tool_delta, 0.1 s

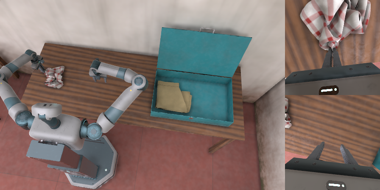R -329 1541 853, -6 99 11, 100 7 -4, 70. L -926 1768 1081, 2 100 -1, -20 0 -98, 6. Base. Camera 2601, 1 91 42, 100 -1 0

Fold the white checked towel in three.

R500500500 L504501482500502500499 B500500500
